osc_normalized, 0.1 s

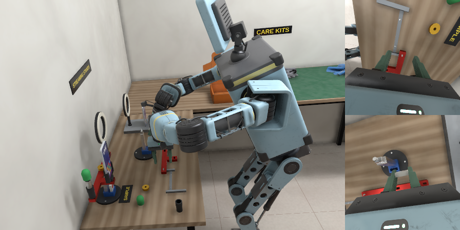R 540 -61 913, 44 0 -90, 0 -100 0, 29. L 466 176 895, -1 0 -100, 100 0 -1, 58. Base. Camera 342 1261 1703, 5 -88 -47, -100 -1 -9

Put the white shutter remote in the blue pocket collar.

[0.023, 0.059, -0.043, 0.000, 0.000, 0.000, 0.98, 0.000, 0.000, 0.000, 0.000, 0.000, 0.000, -0.06, 0.000, 0.000, 0.000]
